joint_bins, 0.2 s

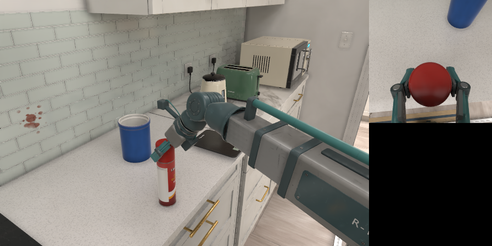R joints 112 96 56 56 12 -59 161, -172 -672 182, -5 -63 -78, -100 9 0, 55. Torso joints 715. Base. Camera 376 -254 595, -77 -48 -42, -53 85 0

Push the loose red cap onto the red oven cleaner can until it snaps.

128 128 128 128 128 128 128 234 128 128 128 128
